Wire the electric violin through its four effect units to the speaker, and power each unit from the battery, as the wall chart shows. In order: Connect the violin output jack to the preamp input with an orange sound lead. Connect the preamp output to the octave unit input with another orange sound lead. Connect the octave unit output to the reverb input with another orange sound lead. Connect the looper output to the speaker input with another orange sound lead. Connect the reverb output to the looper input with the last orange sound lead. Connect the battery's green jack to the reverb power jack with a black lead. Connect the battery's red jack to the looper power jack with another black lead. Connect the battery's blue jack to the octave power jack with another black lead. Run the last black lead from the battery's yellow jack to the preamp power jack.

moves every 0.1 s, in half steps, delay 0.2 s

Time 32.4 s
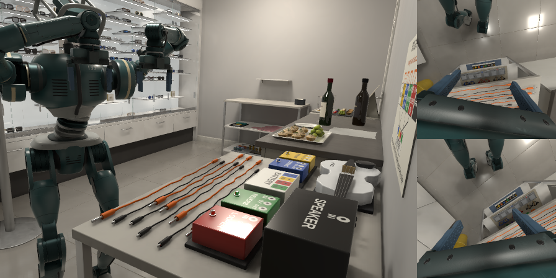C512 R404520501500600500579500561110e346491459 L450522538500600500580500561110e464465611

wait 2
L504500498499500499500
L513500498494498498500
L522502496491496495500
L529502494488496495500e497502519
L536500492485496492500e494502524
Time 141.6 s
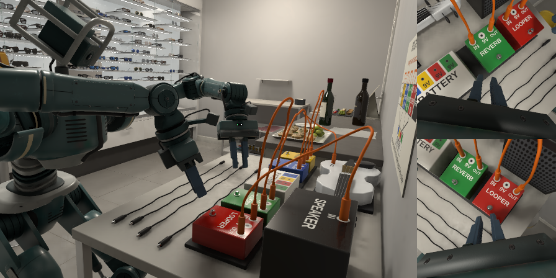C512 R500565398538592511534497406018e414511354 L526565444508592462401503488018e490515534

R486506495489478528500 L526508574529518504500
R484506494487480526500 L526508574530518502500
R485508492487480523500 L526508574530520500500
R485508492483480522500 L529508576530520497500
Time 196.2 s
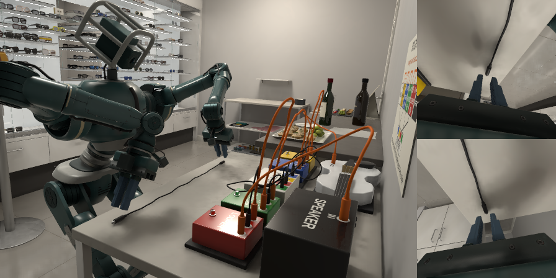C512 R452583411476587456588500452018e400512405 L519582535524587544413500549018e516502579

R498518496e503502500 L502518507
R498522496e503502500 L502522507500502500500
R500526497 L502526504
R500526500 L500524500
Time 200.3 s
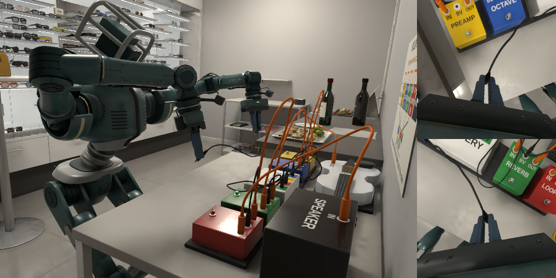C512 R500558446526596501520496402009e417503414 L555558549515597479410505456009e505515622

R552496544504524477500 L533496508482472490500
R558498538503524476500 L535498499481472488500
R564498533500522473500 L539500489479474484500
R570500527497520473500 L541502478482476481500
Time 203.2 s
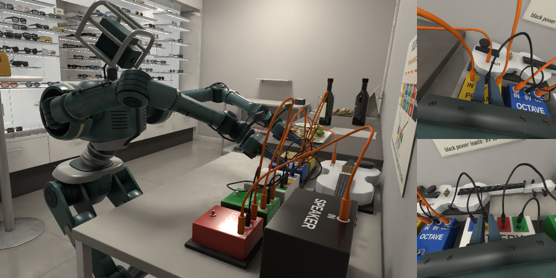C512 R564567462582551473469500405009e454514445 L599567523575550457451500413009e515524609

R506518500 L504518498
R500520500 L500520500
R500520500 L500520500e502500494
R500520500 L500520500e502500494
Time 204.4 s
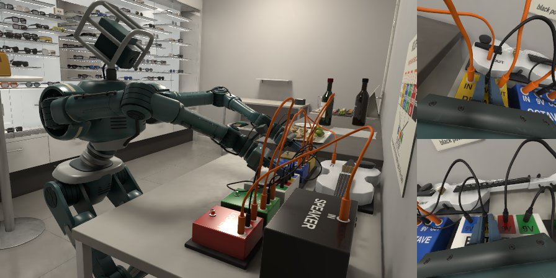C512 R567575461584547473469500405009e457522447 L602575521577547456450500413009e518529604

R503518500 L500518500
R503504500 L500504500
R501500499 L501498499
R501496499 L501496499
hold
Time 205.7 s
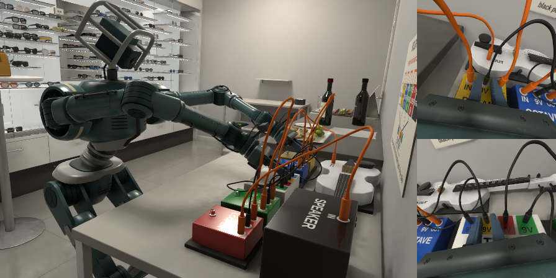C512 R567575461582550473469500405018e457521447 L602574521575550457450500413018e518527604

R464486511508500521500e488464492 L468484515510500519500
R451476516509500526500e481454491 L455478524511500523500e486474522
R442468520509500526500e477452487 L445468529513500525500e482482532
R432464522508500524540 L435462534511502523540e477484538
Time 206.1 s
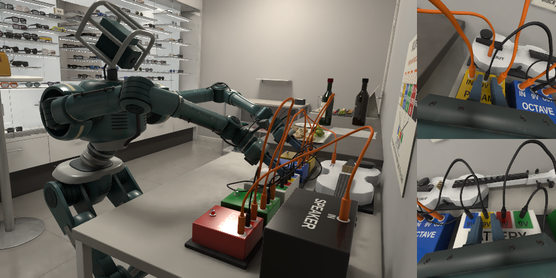C512 R563573462577558475469500405018e455517446 L598572523571559460451500413018e517523606

R425458524507500522540 L428456535511502521540e473482543
R418456526506500521540 L424456540509500516540e470488546
R415454529505500518500 L423456541508500515500e469490544
R417458528505500515500 L423458541507500517500
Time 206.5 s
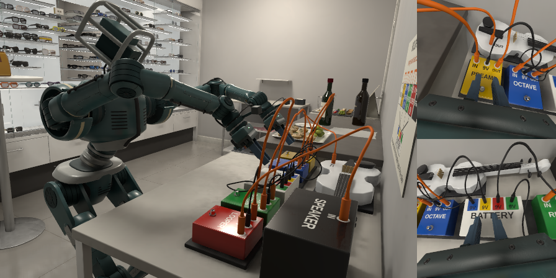C512 R549565467566572479469500405029e449506442 L585564531560572466450500413029e512519614

R418458526505502515500 L424458540508500515500
R432466522505502512500 L438466533506500511500
R451476516503500508500 L456476525505500510500
R474488509 L477486514
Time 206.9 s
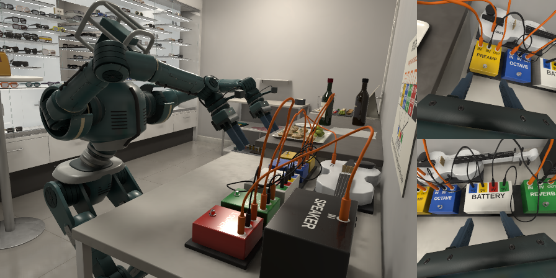C512 R531556472557580481469500405060e441496438 L568555540552580470450500413060e505518623

R490496502500500503500 L490494505
hold
hold
hold
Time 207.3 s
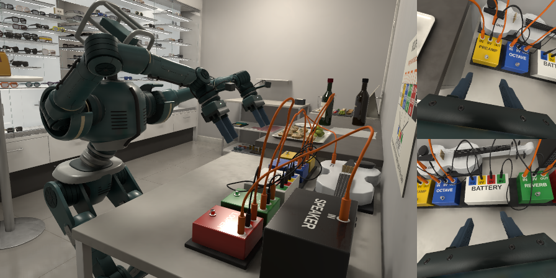C512 R524552475554582482469500405060e437493437 L562551543549583472450500413060e503519626

hold
hold
hold
hold
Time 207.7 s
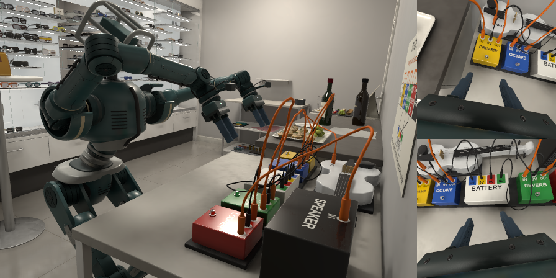C512 R524552475554583482469500405060e437494437 L562551543549583472450500413060e503519626

hold
hold
hold
hold
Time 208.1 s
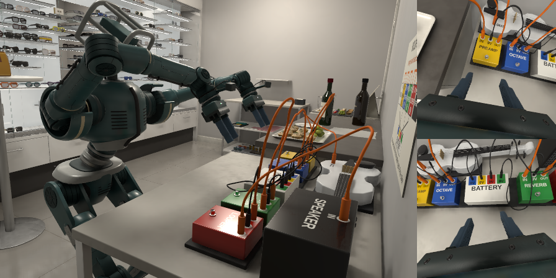C512 R524552475554583482469500405060e437494437 L562551543549583472450500413060e503519626

done
